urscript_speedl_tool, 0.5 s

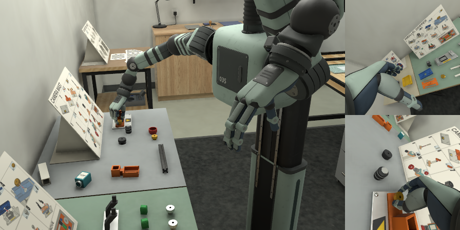R -266 678 1420, 0 100 0, -61 0 -79, 10, tips 13 24 105, 16 55 106, 5 38 58, -8 35 53. L 125 268 502, 0 100 0, 87 0 49, 81, tips 13 10 103, 18 -89 104, 3 -89 105, -11 -90 102. Base. Camera 710, -1 42 91, 100 3 0

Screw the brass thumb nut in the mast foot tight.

speedl(in_tool([0.000, 0.000, 0.000, 0.00, 0.00, 0.00]), a=5) # right
rq_move(199) # right
set_thumb([-0.008, -0.040, 0.007]) # right
set_index([-0.005, 0.039, 0.009]) # right
set_middle([0.000, 0.000, 0.000]) # right
set_ring([0.000, 0.000, 0.000]) # right
speedl(in_tool([0.000, 0.000, 0.000, 0.00, 0.00, 0.00]), a=5) # left
rq_move(0) # left
set_thumb([0.000, 0.000, 0.000]) # left
set_index([0.000, 0.000, 0.000]) # left
set_middle([0.000, 0.000, 0.000]) # left
set_ring([0.000, 0.000, 0.000]) # left
set_base([0.000, 0.000, 0.000])
